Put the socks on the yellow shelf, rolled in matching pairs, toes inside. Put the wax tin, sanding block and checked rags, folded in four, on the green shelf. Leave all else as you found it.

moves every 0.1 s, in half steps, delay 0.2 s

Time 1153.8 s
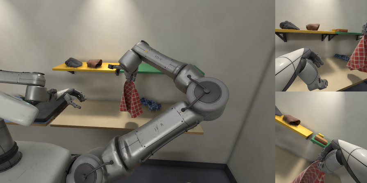C525 R486568442492592538513463592000t518544633i525558635m507561635r489555632e548545338 L417605434565575514493524403050t513482634i525416635m507417635r489416632e299555393

R459472489501490506500t501512496e487484505
R471480492501492504500t501512496
R485488495t501512496
R495496497t501512496
Rt501512495i498491497m500495498
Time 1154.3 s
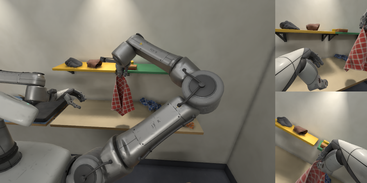C525 R476562440486591538507463592000t518544633i525558635m507561635r489554631e545542339 L417605434565575514493524403050t513482634i525416635m507417635r489416632e299555393

Rt501512495
Rt501512495
Rt501513495
Rt501513495
Rt501513495
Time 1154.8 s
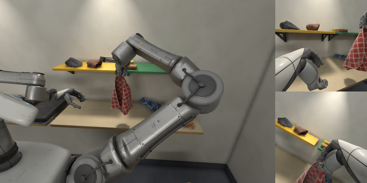C525 R476562440485591538507463592000t518544633i525558635m507560635r489554631e545542339 L417605434565575514493524403050t513482634i525416635m507417635r489416632e299555393

Rt501513495
Rt501513495
Rt501513495
Rt501513495
Rt501513495
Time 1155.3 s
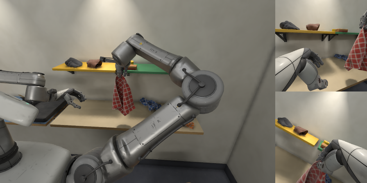C525 R476562440485591538507463593000t518544633i525558635m507560635r489554631e545542339 L417605434565575514493524403050t513482634i525416635m507417635r489416632e299555393

Rt501513495
Rt501513495
Rt501513495
Rt501513495
Rt501513495
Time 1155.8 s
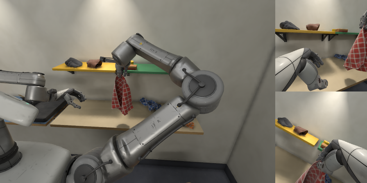C525 R476562440485591538507463593000t518544633i525558635m507560635r489554631e545542339 L417605434565575514493524403050t513482634i525416635m507417635r489416632e299555393

Rt501513495
Rt501513495
Rt501513495
Rt501513495
Rt501513495
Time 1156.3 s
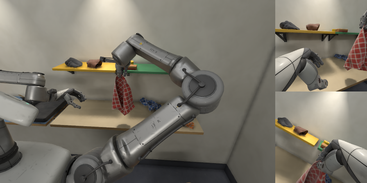C525 R476562440485591538507463593000t518544633i525558635m507560635r489554631e545542339 L417605434565575514493524403050t513482634i525416635m507417635r489416632e299555393

Rt501513495
Rt501513495
Rt501513495
Rt501513495
Rt501513495
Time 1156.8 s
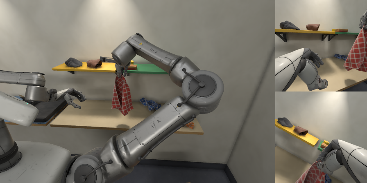C525 R476562440485591538507463593000t518544633i525558635m507560635r489554631e545542339 L417605434565575514493524403050t513482634i525416635m507417635r489416632e299555393

Rt501513495
Rt501513495
Rt501513495
Rt501513495
Rt501513495
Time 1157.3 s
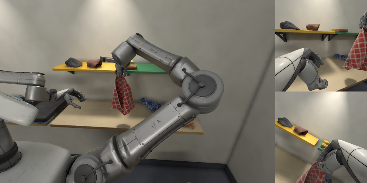C525 R476562440485591538507463593000t518544633i525558635m507560635r489554631e545542339 L417605434565575514493524403050t513482634i525416635m507417635r489416632e299555393

Rt501513495
Rt501513495
Rt501513495
Rt501513495
Rt501513495
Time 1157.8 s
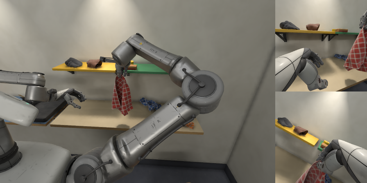C525 R476562440485591538507463593000t518544633i525558635m507560635r489554631e545542339 L417605434565575514493524403050t513482634i525416635m507417635r489416632e299555393

Rt501513495
Rt501513495
Rt501513495
Rt501513495
Rt501513495
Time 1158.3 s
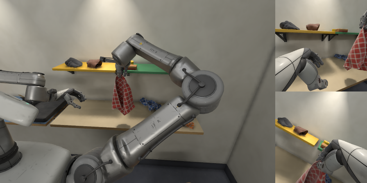C525 R476562440485591538507463593000t518544633i525558635m507560635r489554631e545542339 L417605434565575514493524403050t513482634i525416635m507417635r489416632e299555393

Rt501513495
Rt501513495
Rt501513495
Rt501513495
Rt501513495
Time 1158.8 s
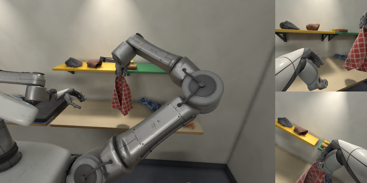C525 R476562440485591538507463593000t518544633i525558635m507560635r489554631e545542339 L417605434565575514493524403050t513482634i525416635m507417635r489416632e299555393

Rt501513495
Rt501513495
Rt501513495
Rt501513495
Rt501513495
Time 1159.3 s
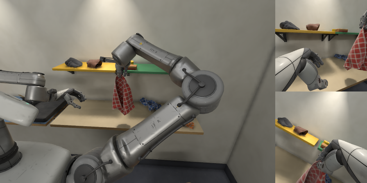C525 R476562440485591538507463593000t518544633i525558635m507560635r489554631e545542339 L417605434565575514493524403050t513482634i525416635m507417635r489416632e299555393

Rt501513495
Rt501513495
Rt501513495
Rt501513495
R496498499500502500500t501513495 L498498498500498498500t500499500r500502500
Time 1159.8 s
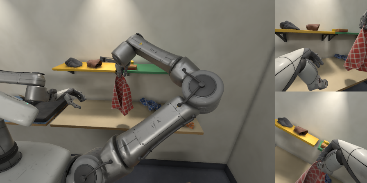C525 R476562440485591538507463593000t518544633i525558635m507560635r489554631e545542339 L417605434565575514493524403050t513482634i525416635m507417635r489416632e299555393

R491496502500506500500t501513495 L498494498499496496500t500494500i500503500m500502500
R485492503498508500500t501513495 L498492498497492493500t500499500i500501500m500501500
R483490505496512499500t501513495 L496490497495490493500t500496500i500502500m500501500
R480490508496514497500t501513495 L497488495495490493500t500501500m500501500
R478490510496516497500t501513495 L499486496496488491500
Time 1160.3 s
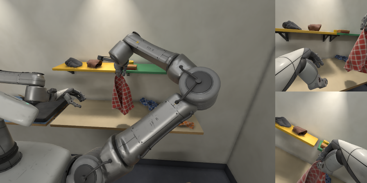C525 R474561441488592537512464593000t518544633i525558635m507560635r489554631e542538342 L417604434567572516499523403045t514480634i525418636m507418635r489418632e299555393

R473488511496518499500t501513495 L498486498496486489500t500501500
R471488510496520499500t501513495 L498486498497484487500
R471488512496522499500t501513495 L499484496497484487500
R470488514494524499500t501513495 L499482496497484487500
R468486514494524499500t501513495e435458529 L499482496497482487500
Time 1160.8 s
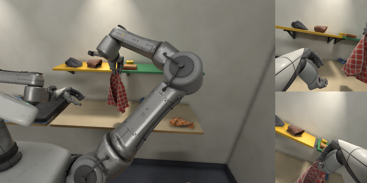C525 R468559444494593535526467591000t518544633i525558635m507560635r489554631e533531347 L417600434572567521512519402045t514480634i525419636m507419635r489418632e300554394

R468486514494524499500t501513495e431460526 L499482496495480485500
R468484514496524499500t501513495 L499480496497480485500
R468486516496524501500t501513495 L499480496499480484500
R468486516494526501500t501513495 L499482496499480484500
R470488516494526501500t501514495i498490496 L501482494499480485500
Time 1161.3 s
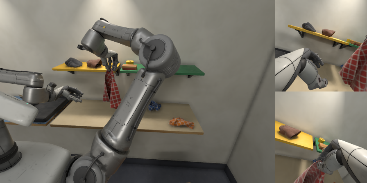C525 R459556449502595530547473584000t518544633i525558635m507560635r489554631e513519355 L417595434576556534533512406045t514480634i525419636m507419635r489418632e304553396

R468488516496524501500t501513495i498491496 L501482494499480485500
R470486514496522501500t501512496 L501482494501482486500e529488510
R473486513496522501500t501514495i498490496 L501484496501482486500e529488510
R475488513496522501500t501512496i498491497 L501484496501482486500
R475490511496520501500t501512496 L503484495503482486500
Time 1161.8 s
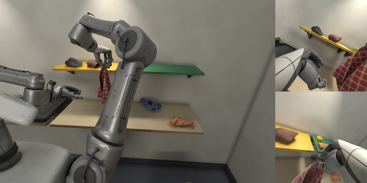C525 R452553453507597524565478572000t518545633i525558635m507561635r489554631e496515363 L417590434576546547550506413045t514480634i525419636m507419635r489418632e311550399

R477490512498518502500t501512496 L503486495502484488500
R481490510498516502500t501512495i498490496m499495498r500499500 L501488494502486490500
R484490507498514502500t501512495 L501490496502488492500
R487492505498512502500t501512495 L501490496502488492500
R489494504498508502500t501512495 L503492496501490494500
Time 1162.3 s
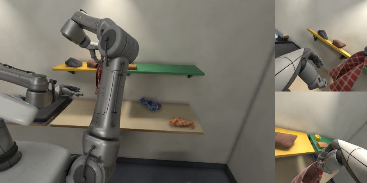C525 R446550456509598519577481561000t518545633i525558636m506561635r489554632e483515369 L417586434573537558562501421045t514480634i525419636m507419635r489418632e318548401

R493496503500506502500t501512495 L503494496503494496500
R496498499t501512495
Rt501512495
Rt501512496m500495498
Rt501513496
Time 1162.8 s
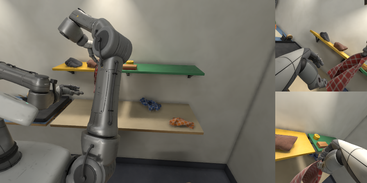C525 R444550457509598518580482558000t518545633i525558635m506560635r489553631e479516371 L417585434571534562566500425045t514480634i525419636m507419635r489418632e321547402

Rt501513496
Rt501512495
R505498497t501512495i498489496m500494497 L502500498
Rt501512495 L504500499
Rt501513495
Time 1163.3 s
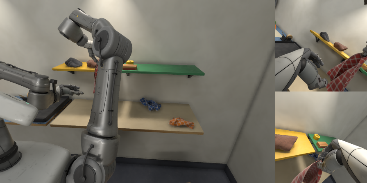C525 R444550457509598518580482558000t518545633i525559636m506560636r489553631e480515371 L417585434571534562566500424045t514480634i525419636m507419635r489418632e321547402

Rt501513495
Rt501513495
Rt501513495
Rt501513495
Rt501513495
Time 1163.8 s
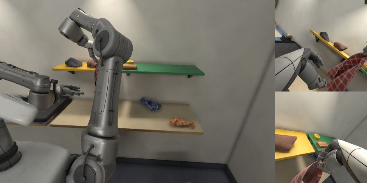C525 R444550457509598518580482558000t518545633i525558636m507560636r489553631e480515371 L417585434571534562566500424045t514480634i525419636m507419635r489418632e322547403

Rt501513495
Rt501513495
Rt501513495
Rt501513495
Rt501513495
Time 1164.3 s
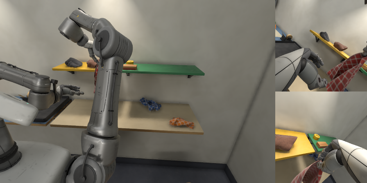C525 R444550457509598518580482558000t518545633i525558636m507560636r489553631e480515371 L417585434571534562566500424045t514480634i525419636m507419635r489418632e322547403

Rt501513495
Rt501513495
Rt501513495
Rt501513495
Rt501513495
